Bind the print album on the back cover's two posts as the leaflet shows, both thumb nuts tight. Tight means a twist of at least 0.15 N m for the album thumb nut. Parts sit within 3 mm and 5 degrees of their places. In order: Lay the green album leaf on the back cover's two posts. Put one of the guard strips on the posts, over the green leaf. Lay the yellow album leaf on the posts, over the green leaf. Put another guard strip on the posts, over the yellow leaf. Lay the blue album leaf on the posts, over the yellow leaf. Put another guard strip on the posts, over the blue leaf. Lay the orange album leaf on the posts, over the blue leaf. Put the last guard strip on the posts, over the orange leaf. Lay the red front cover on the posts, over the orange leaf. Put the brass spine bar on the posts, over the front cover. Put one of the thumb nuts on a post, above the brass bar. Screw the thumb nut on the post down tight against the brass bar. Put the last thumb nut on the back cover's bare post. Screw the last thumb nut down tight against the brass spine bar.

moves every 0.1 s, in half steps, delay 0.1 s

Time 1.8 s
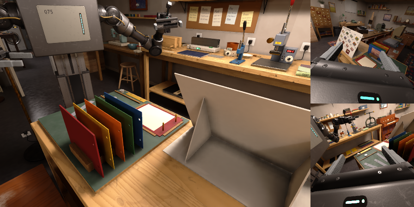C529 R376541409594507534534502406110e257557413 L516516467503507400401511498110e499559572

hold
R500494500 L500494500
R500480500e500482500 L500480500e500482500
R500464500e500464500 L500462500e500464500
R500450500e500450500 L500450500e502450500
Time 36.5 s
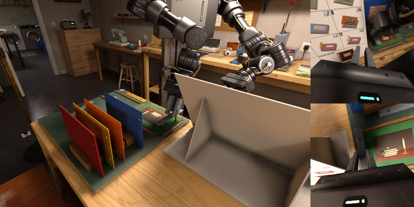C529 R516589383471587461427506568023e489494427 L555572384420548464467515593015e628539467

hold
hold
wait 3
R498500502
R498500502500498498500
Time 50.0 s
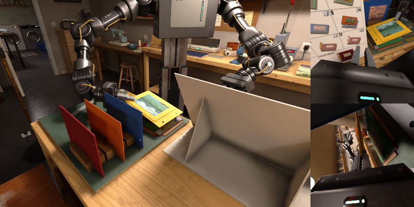C529 R479583403598513487488599511004e411527469 L554572383420548464467515593015e627539467

R502500502
hold
R502500502500500498500
R500502502
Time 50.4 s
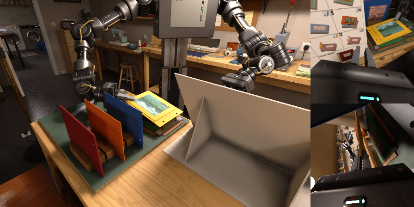C529 R479583403598513487489599510004e411527469 L554572383420548464467515593015e628539467

R502506502
R502508500502500502500
R502510500504500504500
R502508498507500509500
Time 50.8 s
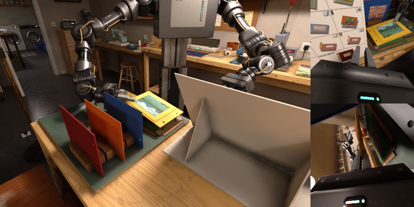C529 R479584404598512487489599511004e411528469 L554572384420548464467515593015e628539467

R504504496511500513500
R500500500500500500500
R500502500496500496500
hold
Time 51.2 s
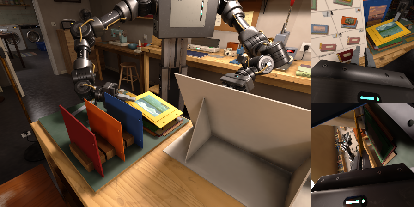C529 R479584403598515488487598513004e411527468 L554572384420548464467515593015e627539467

hold
hold
hold
R500496502
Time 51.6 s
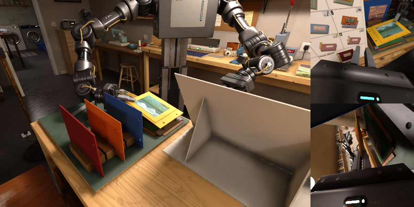C529 R479585403598513488488599511004e412528468 L554572384420548464467515593015e628539467

R500494502
R500490502
R500490504498500498500
R500492502
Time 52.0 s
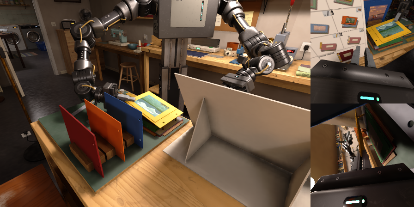C529 R479584403598513487488599511004e411527469 L554572383420548464467515593015e628539467

hold
hold
hold
hold
hold
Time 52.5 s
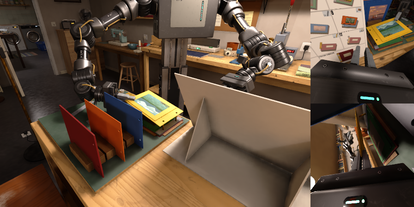C529 R479583404598512487489599511004e410527469 L554572384420548464467515593015e628539467

R500500500
hold
R500502500
R500504500
R500506500502500500500
R500508498504500502500
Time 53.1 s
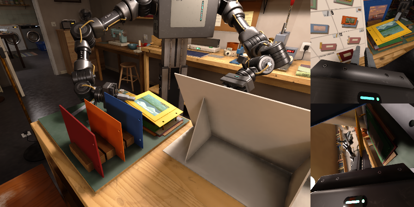C529 R479584403598512487489599511004e411528469 L554572383420548464467515593015e628539467

R500510498504500504500
R502508498505500508500
R504502496511500511500
R506496496513500515500
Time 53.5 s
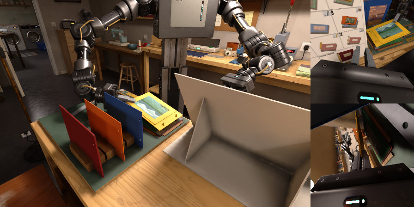C529 R479585403598517488485598514004e411527468 L554572383420548464467515593015e628539467

R504496498511500511500
hold
R500500500
hold
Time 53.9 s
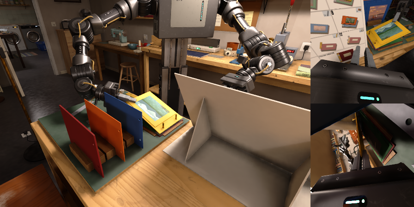C529 R480585403597523489479596520004e410523466 L555572384420548464467515593015e628539467

hold
hold
R500500502498502502500
R500502502498502506510
R500506504495502510508
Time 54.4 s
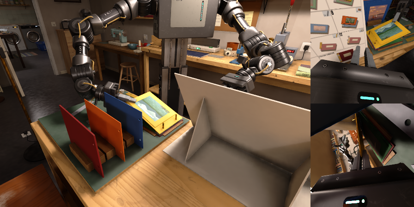C529 R480585402597524489479596520004e410522466 L555572383420548464467515593015e628539467

R500508504495504512518
R500512506495506516500
R499512508493506518515
R499512508493506520500
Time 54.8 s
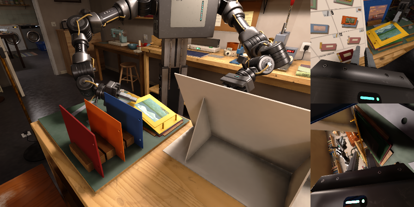C529 R480587403594531485472594518022e408520467 L554572383420548464467515593015e627539467

R499514508493506520510
R497512508493504518500
R493512512493504516500
R489506511493504514500
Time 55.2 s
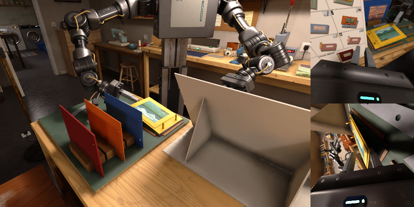C529 R480590405589541480461591514041e406516469 L555572384420548464467515593015e627539467

R483504515495504510500
R474498520499502508500
R468492526502500506503
R460484525501500512500
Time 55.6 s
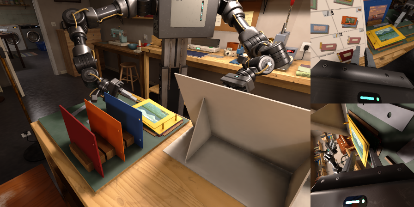C529 R477590407585547477455589512041e403513472 L554572384420548464467515593015e627539467

R458480525501502518500
R452480523498506526500
R447486518498508532500
R439494514495510536500
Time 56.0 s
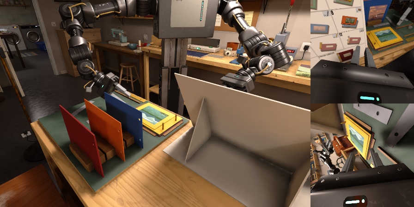C529 R468587412579557475445582514044e397506478 L554572383420548464467515593015e627539467

R437500510495510536497
R435504507493510538500
R435502505491512537500
R433502505491512539500
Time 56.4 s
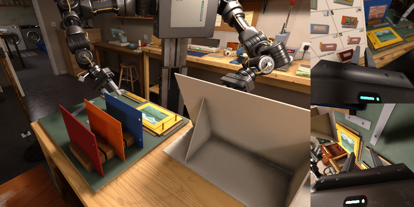C529 R456587415560573468427567515041e393500486 L554572384420548464467515593015e627539467

R433502505491512539500
R435502505493512538500
R433502507493512538500
R433500505493512538497
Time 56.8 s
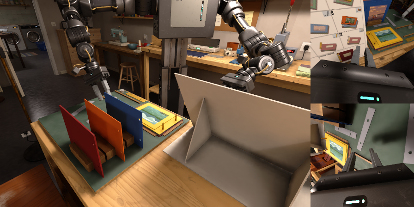C529 R442587416536584460414547519041e391496491 L554572384420548464467515593015e627539467

R433500505491512537500
R433500507491512537500
R435500509493512538500
R437502508493512538500
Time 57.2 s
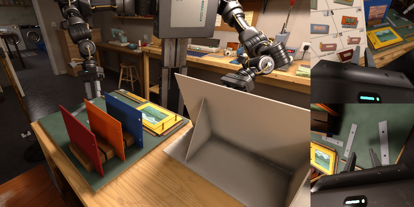C529 R431587417514587454407527523038e390495494 L554572384420548464467515593015e627539467

R443506506494512534500
R456514505494510526500
R468520504495506520500
R482522503
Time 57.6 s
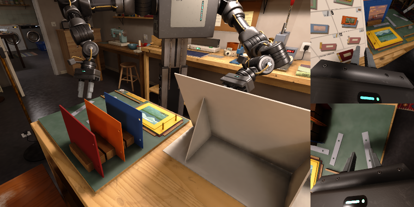C529 R418588418488585449405505531038e390495494 L554572384420548464467515593015e628539467

R492518501
R498512502500500502500
hold
hold
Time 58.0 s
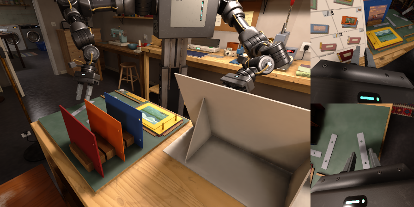C529 R415592419483584448405500532038e390497493 L554572384420548464467515593015e628539467

hold
hold
R500510498
R498522496500502500500
R498534496
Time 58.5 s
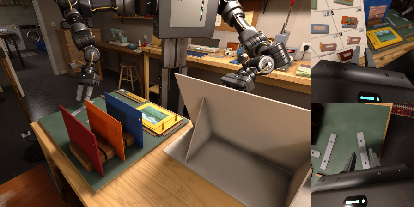C529 R415594419482584448405500532038e391497493 L554572384420548464467515593015e628539467

R498536496
R500528498
R500516500
hold
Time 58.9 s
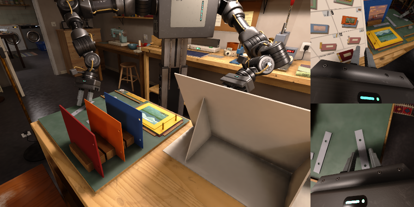C529 R415600418482584449405500533038e392500490 L554572383420548464467515593015e628539467

hold
hold
R500502500502500500472
hold
hold
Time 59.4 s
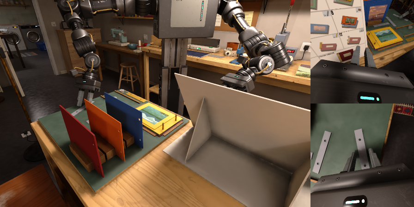C529 R415600418482584449405500533038e392500489 L554572384420548464467515593015e628539467

R498500502500500500500
hold
hold
hold
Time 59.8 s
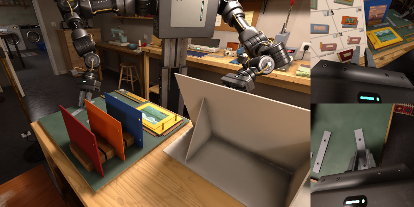C529 R415600418482584449405500532023e392500489 L555572384420548464467515593015e628539467

hold
R500494500
R502484498
R512472495500502500500
R528466494500504500500
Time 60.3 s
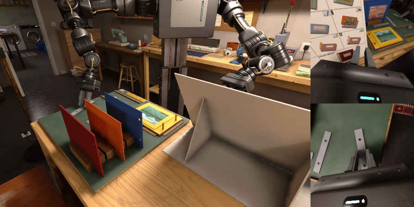C529 R415599418482584449405500533023e392500490 L554572383420548464467515593015e627539467

R553466490500506500500e513496465
R573466483500508500500
R594472475500512500500
R606480475500514498500
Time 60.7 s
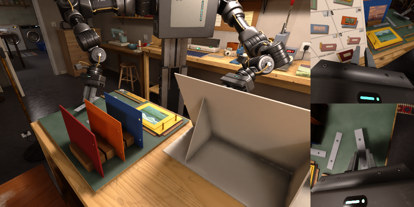C529 R424592416481584449407500536023e394499484 L554572384420548464467515593015e627539467

R614482472500514498500
R616480472500514500500
R616480472500514500500e618492362
R614482472500514500500e636470367
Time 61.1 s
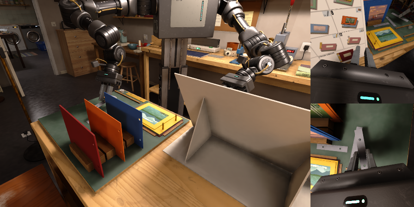C529 R446588411478584451410502544023e408503462 L554572383420548464467515593015e628539467

R613484466500514500500e649450378
R613490464500514500500e656444393
R609494460500514500500e660442415
R607496456500514500500e657452433
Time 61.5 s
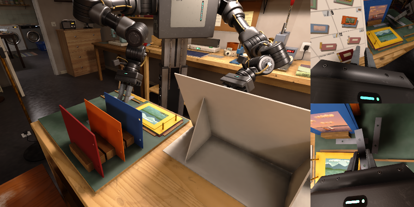C529 R468585404473584453415502552023e435495438 L555572383420548464467515593015e627539467

R608496452500514500500e646470454
R608498452500514498500e633484469
R608500452500514498500e628490481
R606500451498514498500e621504489
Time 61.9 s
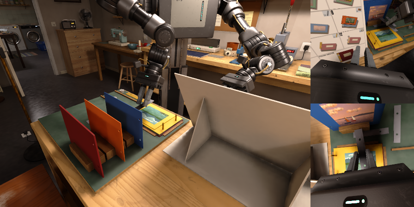C529 R489585395469584456420502560023e464488428 L555572383420548464467515593015e628539467

R599504455498512498500e613514494
R587508460498510500500
R566510469500506500500
R548512475500504498500
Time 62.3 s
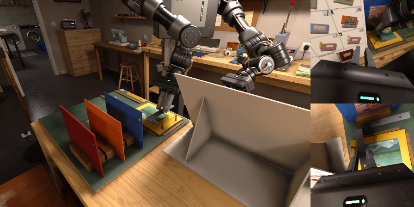C529 R507586387466584458425503567023e487490426 L555572384420548464467515593015e627539467

R525514486
R511512493
hold
hold
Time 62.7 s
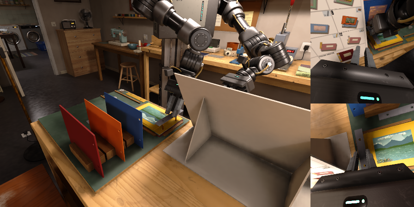C529 R515588382465584459427503569023e494493427 L555572384420548464467515593015e628539467

R500500500
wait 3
R500500502
R500502502
R500502504
R500502504500498500500
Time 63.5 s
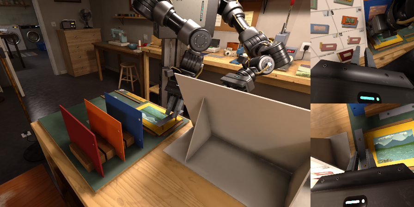C529 R515589382465584459427503568023e495494427 L555572384420548464467515593015e627539467

R500506502
R500510500
R500512500
R500512502
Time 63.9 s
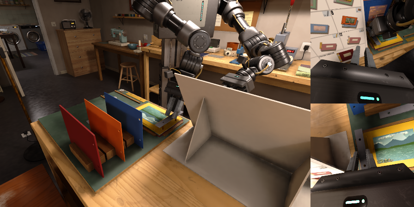C529 R515590382466584459426503568023e494494427 L555572384420548464467515593015e627539467

R500512502
R500512500
R500508500
R502506500
